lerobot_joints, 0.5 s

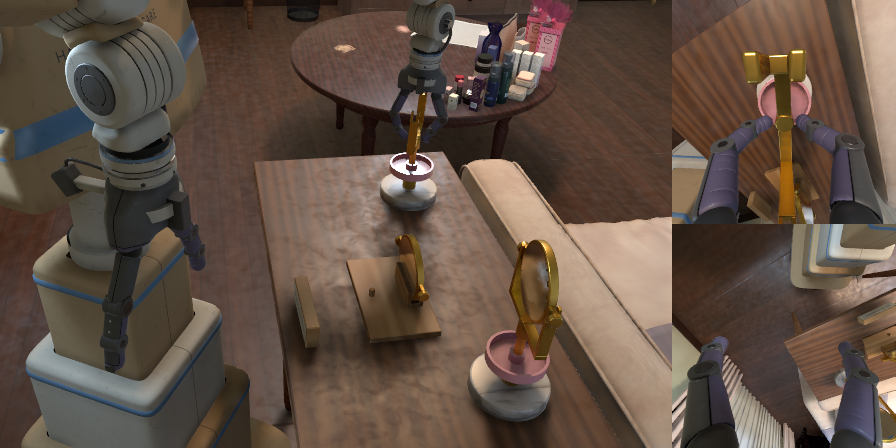R joints 135 45 -121 130 -73 25 80, 305 -298 337, 0 0 -100, 0 100 0, 126, tips 0 -74 146, 0 74 147. L joints 97 58 -124 81 -63 8 -60, 381 492 146, 0 0 -100, 99 11 0, 27, tips 0 22 146, 0 -21 147. Torso joints 600. Base. Camera 610 -703 791, -25 77 -59, 94 34 5
{"right_j1.pos": 135.3, "right_j2.pos": 45.2, "right_j3.pos": -121.4, "right_j4.pos": 129.9, "right_j5.pos": -72.5, "right_j6.pos": 24.8, "right_j7.pos": 79.8, "right_grip.pos": 100, "right_thumb_x.pos": 0.0, "right_thumb_y.pos": -74.4, "right_thumb_z.pos": 146.1, "right_index_x.pos": 0.0, "right_index_y.pos": 73.7, "right_index_z.pos": 146.7, "left_j1.pos": 97.4, "left_j2.pos": 58.1, "left_j3.pos": -124.0, "left_j4.pos": 80.5, "left_j5.pos": -62.8, "left_j6.pos": 8.3, "left_j7.pos": -60.3, "left_grip.pos": 21, "left_thumb_x.pos": 0.0, "left_thumb_y.pos": 22.1, "left_thumb_z.pos": 146.0, "left_index_x.pos": 0.0, "left_index_y.pos": -21.3, "left_index_z.pos": 146.8, "t1.pos": 599.5, "forward.pos": 0.0, "left.pos": 0.0, "turn_left.pos": 0.0}

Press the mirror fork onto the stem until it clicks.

{"right_j1.pos": 135.3, "right_j2.pos": 45.2, "right_j3.pos": -121.4, "right_j4.pos": 129.9, "right_j5.pos": -72.5, "right_j6.pos": 24.7, "right_j7.pos": 79.9, "right_grip.pos": 100, "right_thumb_x.pos": 0.0, "right_thumb_y.pos": -74.4, "right_thumb_z.pos": 146.1, "right_index_x.pos": 0.0, "right_index_y.pos": 73.6, "right_index_z.pos": 146.8, "left_j1.pos": 97.6, "left_j2.pos": 58.3, "left_j3.pos": -124.0, "left_j4.pos": 80.6, "left_j5.pos": -63.0, "left_j6.pos": 8.2, "left_j7.pos": -60.4, "left_grip.pos": 1, "left_thumb_x.pos": 0.0, "left_thumb_y.pos": 1.0, "left_thumb_z.pos": 139.1, "left_index_x.pos": 0.0, "left_index_y.pos": 8.8, "left_index_z.pos": 135.6, "t1.pos": 599.6, "forward.pos": 0.1, "left.pos": 0.0, "turn_left.pos": 0.0}
